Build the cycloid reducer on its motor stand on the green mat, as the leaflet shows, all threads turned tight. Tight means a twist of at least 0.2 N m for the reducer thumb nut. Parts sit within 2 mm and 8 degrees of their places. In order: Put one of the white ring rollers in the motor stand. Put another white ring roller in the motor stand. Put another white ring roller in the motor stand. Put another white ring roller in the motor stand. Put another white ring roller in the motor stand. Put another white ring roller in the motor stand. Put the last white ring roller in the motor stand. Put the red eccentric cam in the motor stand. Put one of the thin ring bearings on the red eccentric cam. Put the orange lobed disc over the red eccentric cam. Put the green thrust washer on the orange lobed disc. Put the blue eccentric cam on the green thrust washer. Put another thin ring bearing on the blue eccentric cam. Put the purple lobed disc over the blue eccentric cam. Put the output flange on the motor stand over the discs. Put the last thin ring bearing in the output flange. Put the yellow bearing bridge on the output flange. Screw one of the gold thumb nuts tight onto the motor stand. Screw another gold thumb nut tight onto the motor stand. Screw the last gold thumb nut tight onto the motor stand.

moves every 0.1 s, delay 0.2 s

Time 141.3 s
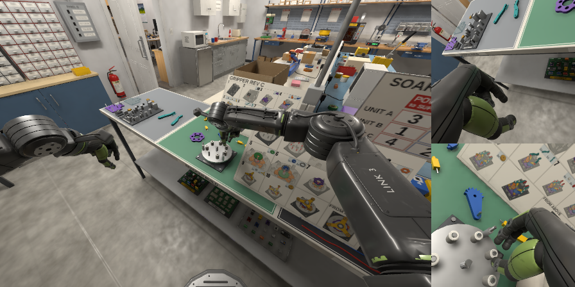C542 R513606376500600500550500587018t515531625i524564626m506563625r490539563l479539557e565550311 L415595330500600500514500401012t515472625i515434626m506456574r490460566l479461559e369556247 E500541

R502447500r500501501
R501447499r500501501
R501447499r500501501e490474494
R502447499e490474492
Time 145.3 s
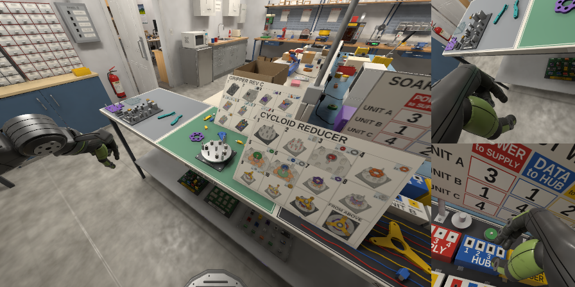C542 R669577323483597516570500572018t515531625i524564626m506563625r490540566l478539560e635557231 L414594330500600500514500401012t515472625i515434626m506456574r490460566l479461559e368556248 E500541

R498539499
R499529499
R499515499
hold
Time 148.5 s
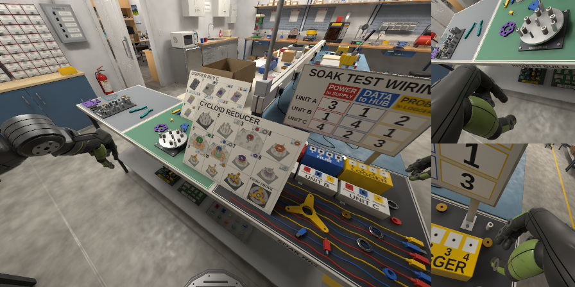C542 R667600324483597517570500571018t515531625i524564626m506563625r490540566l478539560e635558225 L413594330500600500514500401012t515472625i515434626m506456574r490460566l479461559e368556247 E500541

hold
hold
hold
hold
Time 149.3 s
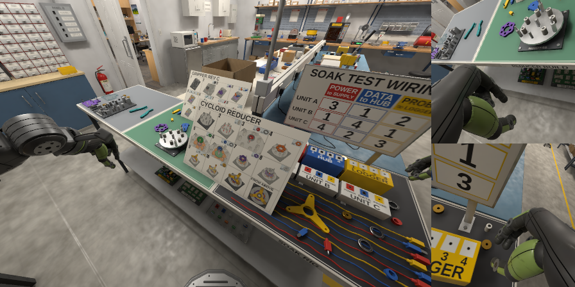C542 R671603326483597517572500570022t515528625i524566626m506565626r490540566l478539560e635558228 L414594330500600500514500401012t515472625i515434626m506456574r490460566l479461559e368556248 E500541

R521526527500499499500
R512523524501495499500
R503514519501495499500
R497505514
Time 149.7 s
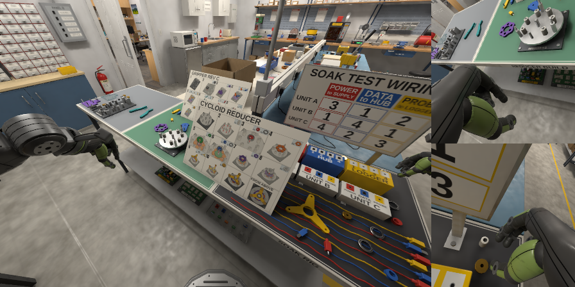C542 R680613337483597517572501569027t514526625i524568626m506568625r490540566l478539560e634557244 L414594330500600500514500401012t515472625i515434626m506456574r490460566l479461559e368556248 E500541

R496500508
hold
hold
hold
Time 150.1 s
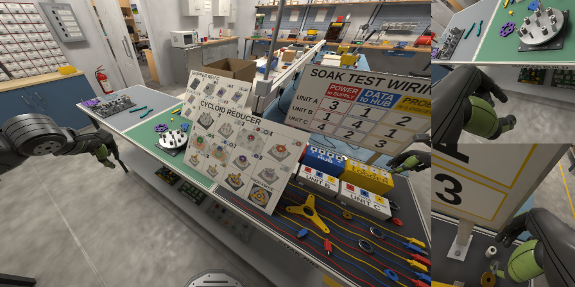C542 R680616343483597517570500571027t514526625i524568626m506568625r490540566l478539560e633558253 L414594330500600500514500401012t515472625i515434626m506456574r490460566l479461559e368556248 E500541

hold
hold
R499499498
hold
R499498498
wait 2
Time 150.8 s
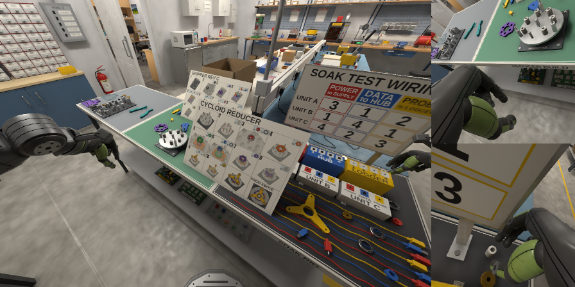C542 R680617343483597517570500571027t514526625i524568626m506568625r490540566l478539560e633558252 L414594330500600500514500401012t515472625i515434626m506456574r490460566l479461559e368556248 E500541

R499504504500502500500
R499511508500504500500
R499515507500504500500
R500514504
R500512501
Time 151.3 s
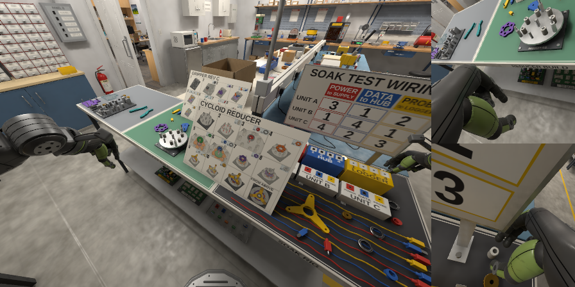C542 R680619345483597517572500569028t514526625i524568626m506568625r490540566l478539560e632559255 L414594330500600500514500401012t515472625i515434626m506456574r490460566l479461559e368556248 E500541

R499508499
R499503499
R499500499
hold
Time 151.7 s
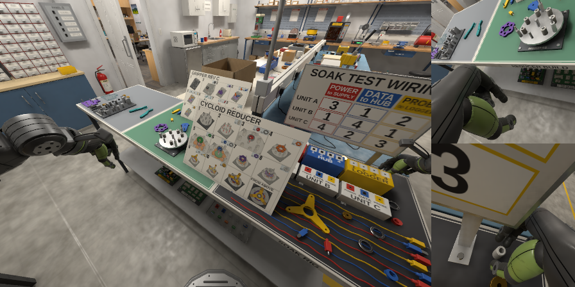C542 R680625346484597518573500568028t514526625i524568626m506568625r490540566l478539560e631561257 L414594330500600500514500401012t515472625i515434626m506456574r490460566l479461559e368556248 E500541

hold
Rt501507500i500494500m500495500
hold
Rt500507500i500493500m500495500
Rt500506500i500493500m500495500
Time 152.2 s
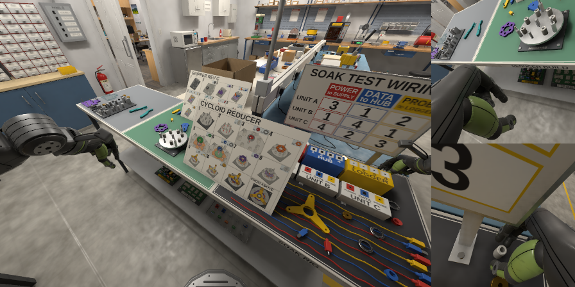C542 R680626346484597518573500568026t515527625i524568626m506567625r490540566l478539560e631561258 L414594330500600500514500401012t515472625i515434626m506456574r490460566l479461559e368556248 E500541

Rt500505500i500493500m500495500
Rt500505500i500493500m500495500
Rt500502499i499496499m500499499
Rt500507498m500498499
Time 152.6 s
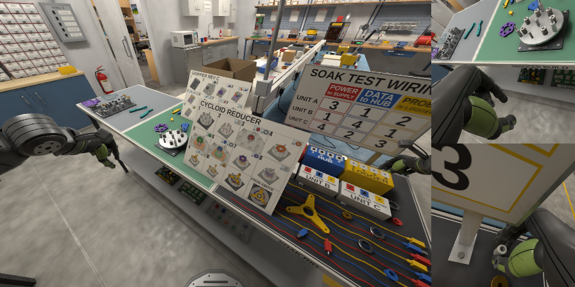C542 R680626346484597518573500568011t515534625i524559626m507561626r490540566l478539560e631561258 L414594330500600500514500401012t515472625i515434626m506456574r490460566l479461559e368556248 E500541

Rt501511496i499496498m499496498r500500497l501500497
Rt501510497i499497499m500496499
Rt501507498
Rm500496498r500500497l501500497
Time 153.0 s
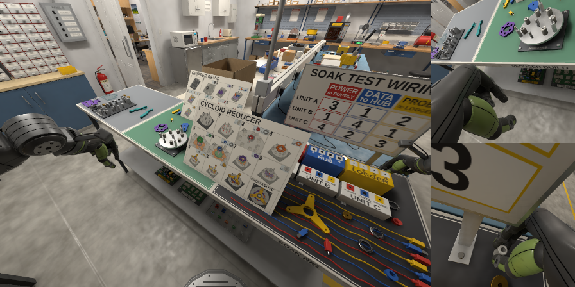C542 R680625346484597518573500568008t515535625i524557626m506560625r490540565l479539559e631561258 L414594330500600500514500401012t515472625i515434626m506456574r490460566l479461559e368556248 E500541

hold
Rr500500497
Rr500501498l500501499
R499492496500499500500
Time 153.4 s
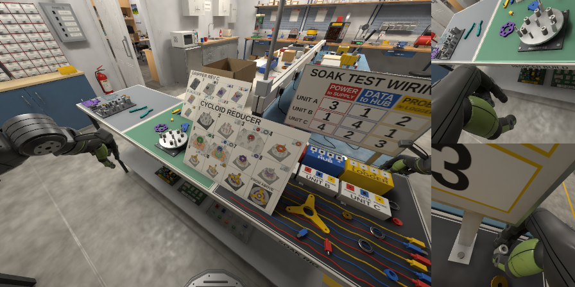C542 R680625346484597518573500568007t515536624i524557626m506560625r490540561l479539555e631561258 L414594330500600500514500401012t515472625i515434626m506456574r490460566l479461559e368556248 E500541

R499481491500496500500
R499470486500494500500r499501499l500501499
R499464483500493500500
R498462483500492500500
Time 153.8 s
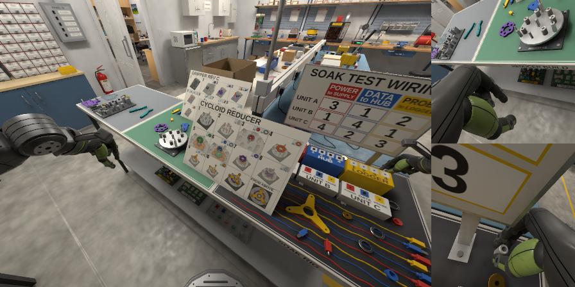C542 R680622344483597517572500570007t515536624i524557626m506560625r491541560l479540554e632560255 L414594330500600500514500401012t515472625i515434626m506456574r490460566l479461559e368556248 E500541

R495462483500491500500t500506498
R491463484500492500500t500507498m500495498r500501499l500500499
R489463485500492500500t500508498i499496499r500501498l500501499
R483467489500494500500l500501498
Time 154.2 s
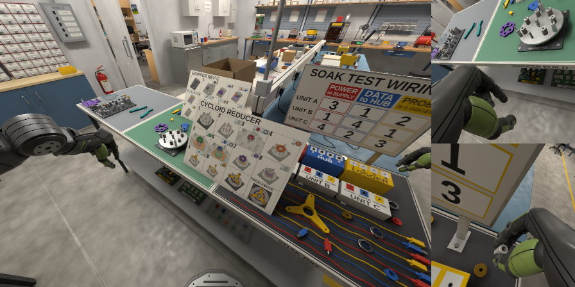C542 R679607337482597515563500578007t515536624i524557626m506560625r490542559l479541553e634557246 L414594330500600500514500401012t515472625i515434626m506456574r490460566l479461559e368556248 E500541

R473474494500496500500r500501498
R465481500t500508497
R461484503
R461487503499500500500
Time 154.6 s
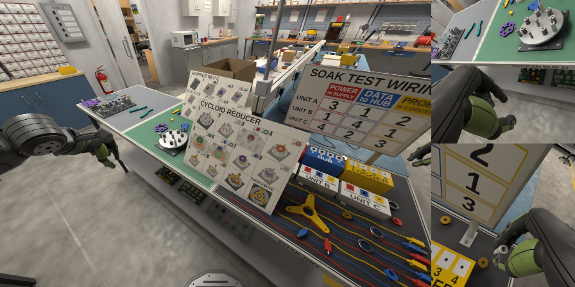C542 R672593332481597514556499583007t515536625i524556626m506560625r490543557l478542551e635556238 L414594330500600500514500401012t515472625i515434626m506456574r490460566l479461559e368556248 E500541

R461487504
R461487504500500499500
R461487504
R461487503
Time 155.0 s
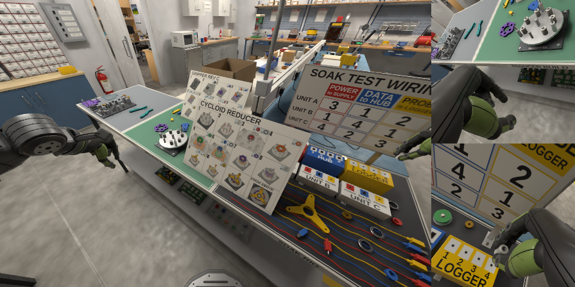C542 R655587334481597513555500583007t515536624i524556626m506560625r490543556l478542551e635556234 L414594330500600500514500401012t515472625i515434626m506456574r490460566l479461559e368556248 E500541

R461487504
R462487504
R462487504
R461487504500500500500
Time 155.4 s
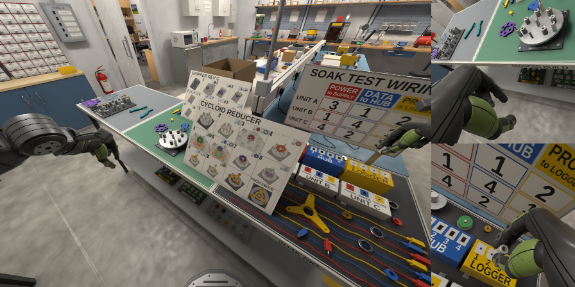C542 R638582336482598513555499583007t515536624i524556626m506560625r490543556l478542551e635555235 L414594330500600500514500401012t515472625i515434626m506456574r490460566l479461560e368556248 E500541

R462486504500500499500
R461486504
R461487504e498492518 Le500501500
R461487503e496490519
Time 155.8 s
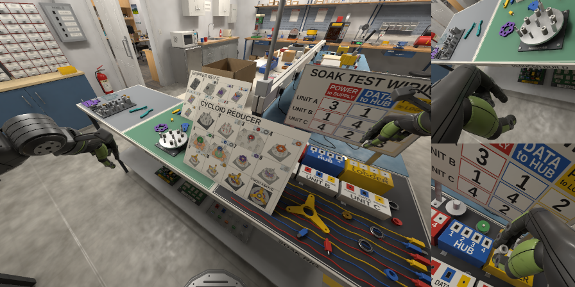C542 R621577338483598513556498583007t515536624i524556626m506560625r490543556l478542551e635555240 L414594330500600500514500401012t515472625i515434626m506456574r490460566l479461559e368556248 E500541

R461487503e495490521
R461488503e498496513 Le500499500
R462486503500500499500 L500498499
R462486504
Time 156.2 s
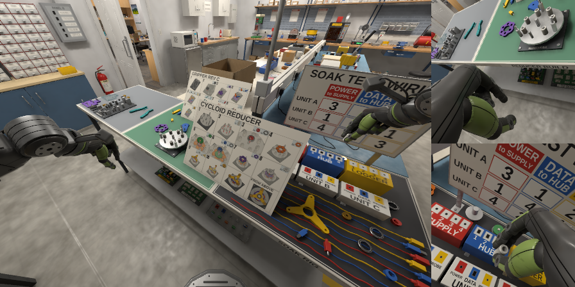C542 R604572339483598513556498583007t515536624i524556626m506560625r490543556l478542551e634551248 L414594330500600500514500401012t515472625i515434626m506456574r490460566l479461560e368557248 E500541

R461486504
R462488504
R462487503
R462487503
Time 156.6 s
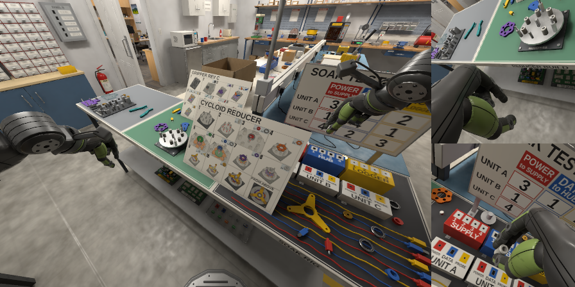C542 R588565341485598513556498583007t515536624i524556626m506560625r490543556l478542551e630545260 L414593330500600500514500401012t515472625i515434626m506456574r490460566l479461559e368555248 E500541

R462487503
R462487503500499499500
R462487503
R461487503t499507498i500497498m500494497
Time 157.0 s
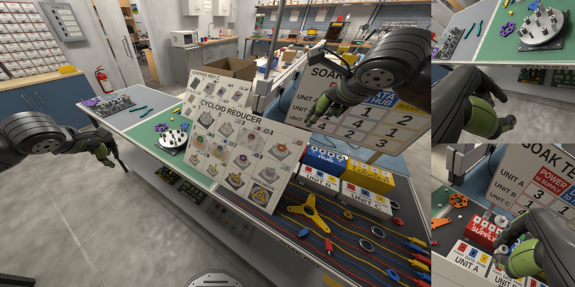C542 R571560343485598513556498583007t515536624i524556626m506560625r490543556l478542551e623539272 L415593330500600500514500401012t515472625i515434626m506456574r490460566l479461559e368555248 E500541

R462487503
R463488503e473483523
R463490503500500500500e470482522
R464498503500499500500e473488519
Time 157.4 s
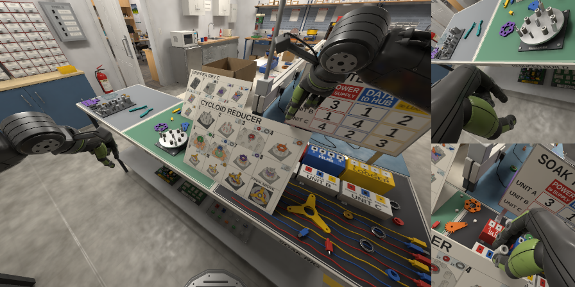C542 R554554344486598513555497584007t514536624i524555625m507560625r490543556l478542551e612533284 L415593330500600500514500401012t515472625i515434626m506456574r490460566l479461559e369555248 E500541

R468509502500497500500
R471515502500496500500
R473517502500495500500
R474517502500496501500
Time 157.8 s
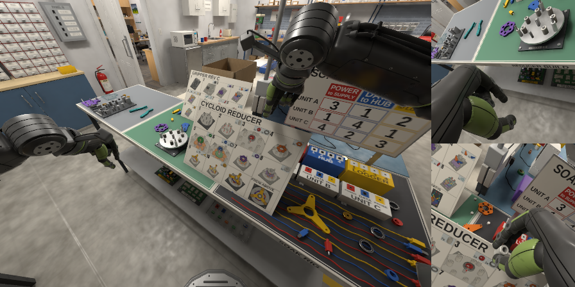C542 R538555346486598512553497584007t514536624i524555625m507560625r490543556l478542551e601529292 L415594330500600500514500401012t515472625i515434626m506456574r490460566l479461560e369555247 E500541

R473517501501496501500
R473517502501496500500t501508498i499499500
R474517501500496500500
R473518501500496501500
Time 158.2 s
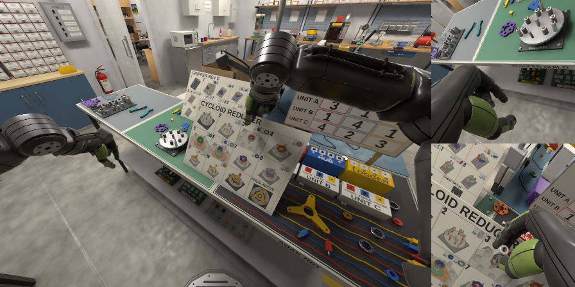C542 R525563347485598511548497588007t514536624i524555625m507560625r490543556l478542551e593531298 L415594330500600500514500401012t515472625i515434626m506456574r490460566l479461559e369555247 E500541

R473517502500495501500e480504510
R474517502500495500500
R474516501501496500500
R473517501501496501500
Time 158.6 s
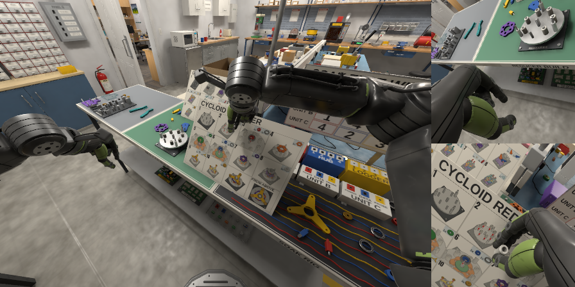C542 R513571349484598510542498591007t515536624i524556625m507560625r490543556l478542551e585534303 L415594330500600500514500401012t515472625i515434626m506456574r490460566l479461559e369555247 E500541

R473517502500496500500
R474517502500496500500
R473517501500496501500
R473517502500496501500
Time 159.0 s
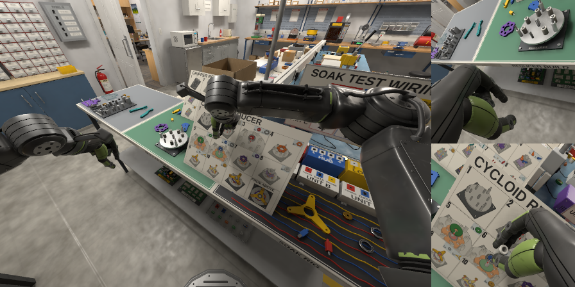C542 R501579350484598509536497593007t515536624i524556625m507560625r490543556l478542551e575537307 L415594330500600500514500401012t515472625i515434626m506456574r490460566l479461559e369555247 E500541

R473517502500496500500e476507505
R474516501501496500500e476507504
R473516501501495500500e477508503
R474517501500495501500
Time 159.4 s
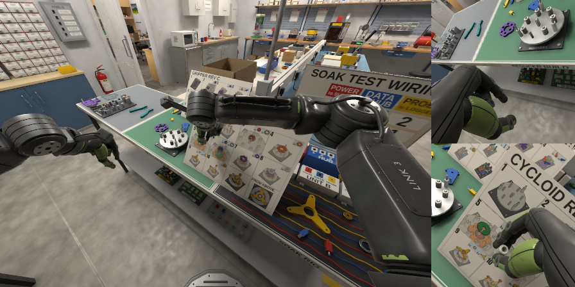C542 R488587351484598508531498595007t515536624i524556625m507560625r490543556l478542551e565542310 L415594330500600500514500401012t515472625i515434626m506456574r490460566l479461559e369555247 E500541

R474517502500496501500
R475516502501497500500
R476514501501497500500
R483510500500497501500
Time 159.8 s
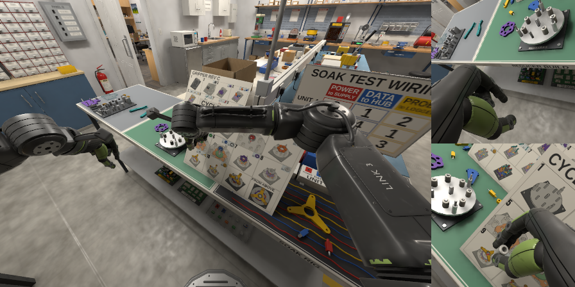C542 R476595352483598506524498597007t515536624i524556625m507560625r490543556l478542551e555546311 L415594330500600500514500401012t515472625i515434626m506456574r490460566l479461559e369555247 E500541

R493504499e494508500
R500500499e498504500
Re499502500
hold
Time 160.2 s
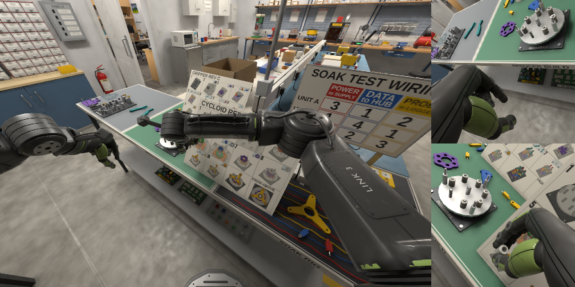C542 R469600353482598506520498598007t515536624i524556625m507560625r490543556l478542551e549550311 L415594330500600500514500401012t515472625i515434626m506456574r490460566l479461559e369555247 E500541

hold
hold
hold
R502499499
R503499499
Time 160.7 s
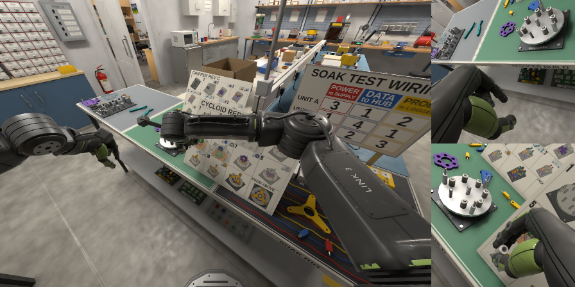C542 R469600353482598506520497598007t515536624i524556625m507560625r490543556l478542551e549550311 L415594330500600500514500401012t515472625i515434626m506456574r490460566l479461559e369555247 E500541

hold
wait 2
B501503500
B504511500
B508521501
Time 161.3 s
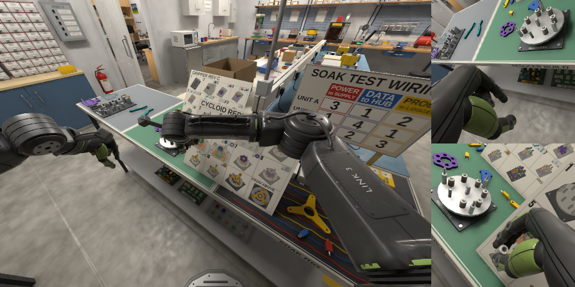C542 R469600353482598506520497598007t515536624i524556625m507560625r490543556l478542551e549550311 L415594330500600500514500401012t515472625i515434626m506456574r490460566l479461559e369555247 E500541

R497500500500500499500 B511532501
Rt499508498m499494498 B515542501
B517547501
B518550502
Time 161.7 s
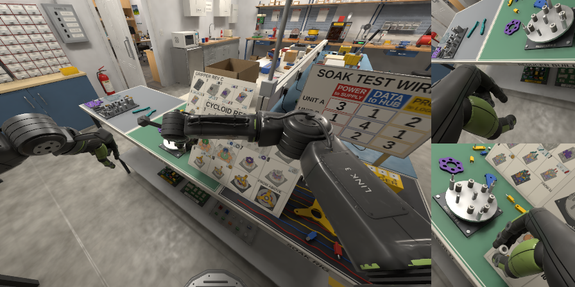C542 R468600353482598506520497598007t515536624i524556625m507560625r490543556l478542551e546550312 L414593330500600500514500401012t515472625i515434626m506456574r490460566l479461559e367555248 E500541

B518550502
B517547502
B514541501
B511532501
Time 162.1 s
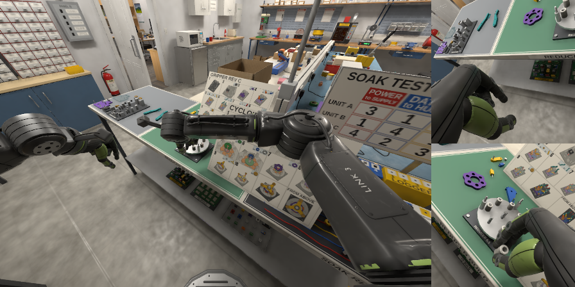C542 R469600353483598506520497598007t515536625i524556625m506560625r490543556l478542551e549550311 L415594330501600500514500401012t515472625i515434626m506456574r490460566l479461560e370555247 E500541

B508523501
B504512500
hold
hold
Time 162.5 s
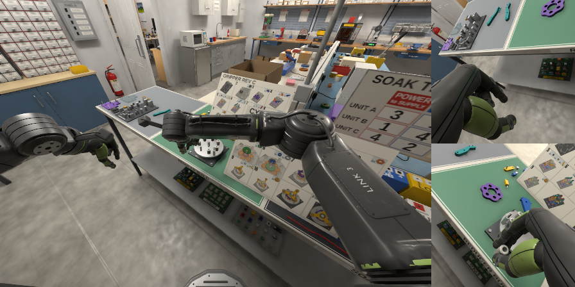C542 R470600353483598506520497598007t515536625i524556625m506560625r490543556l478542551e551550311 L416594329501600500514500401012t515472625i515434626m506456574r490460566l479461559e371555247 E500541

hold
hold
hold
hold
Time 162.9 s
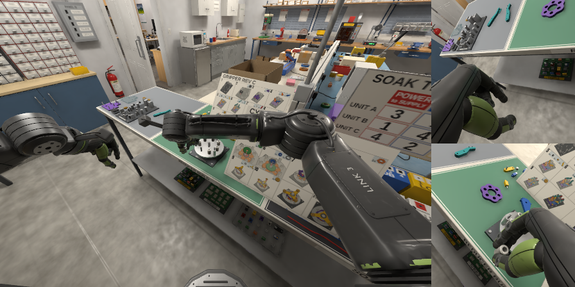C542 R469599353482598506520497598007t515536625i524556625m506560625r490543556l478542551e549550312 L415593330500600500514500401012t515472625i515434626m506456574r490460566l479461559e369555248 E500541

hold
hold
hold
R502499500
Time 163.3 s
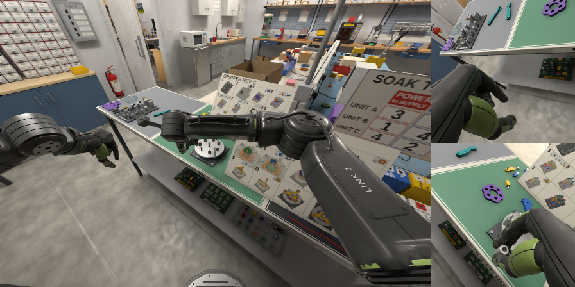C542 R469600353483598506520497598007t515536625i524556625m506560625r490543556l478542551e549550311 L415594330500600500514500401012t515472625i515434626m506456574r490460566l479461559e369555247 E500541

R506503506
R513506514
R520510522500500499500
R525512528
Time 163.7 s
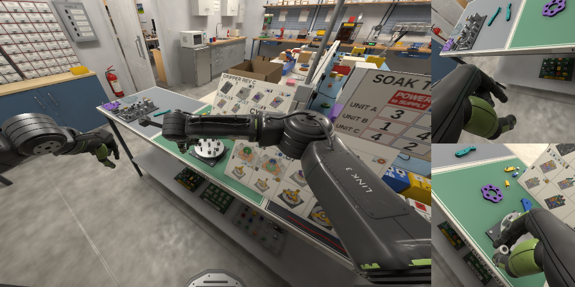C542 R470600354483598506520497598007t515536625i524556625m506560625r490543556l478542551e550551312 L415594330500600500514500401012t515472625i515434626m506456574r490460566l479461559e369555248 E500541

R524512527499500500500
R521510523
R516508517500500499500
R511505512
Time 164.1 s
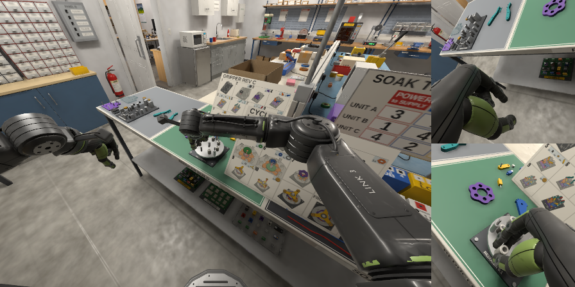C542 R479606365484599505520498598007t515536625i524556625m506560625r490543556l478542551e555554312 L415594330500600500514500401012t515472625i515434626m506456574r490460566l479461559e369555247 E500541

R506502505
Re500498499
hold
R501498499
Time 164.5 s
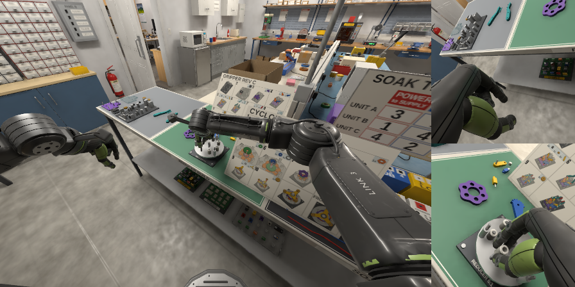C542 R484609371485599505520498598007t515536625i524556625m506560625r490543556l478542551e557556312 L415594330500600500514500401012t515472625i515434626m506456574r490460566l479461559e369555247 E500541

hold
R500499499 L501499499
R499499498
R500500498
R501501499
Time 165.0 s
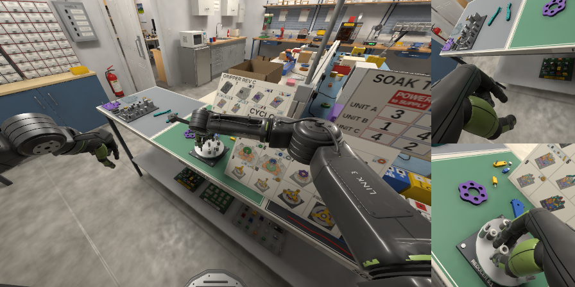C542 R484608371485599505520498598007t515536625i524556625m506560625r490543556l478542551e557556312 L415594330500600500514500401012t515472625i515434626m506456574r490460566l479461559e369555247 E500541

R502501499
R502501500
R502501500
R501502499
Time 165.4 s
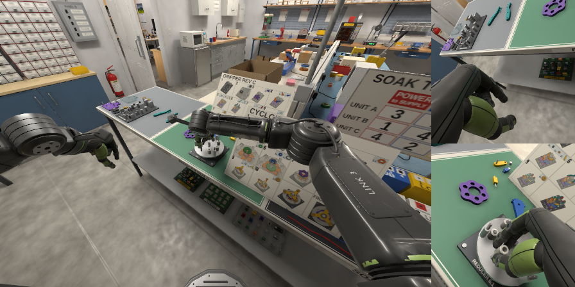C542 R484609371485599505520498598007t515536625i524556625m506560625r490543556l478542551e557556312 L415594330500600500514500401012t515472625i515434626m506456574r490460566l479461559e369555247 E500541

R501503498t498507497
R500503498
R501504499
R501504499
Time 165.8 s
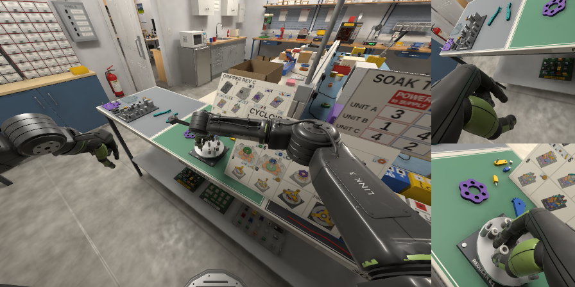C542 R484610371485599505520498598007t514536624i524556625m506560625r490543556l478542551e557557312 L415594330500600500514500401012t515472625i515434626m506456574r490460566l479461559e369555247 E500541

hold
hold
hold
R501503499
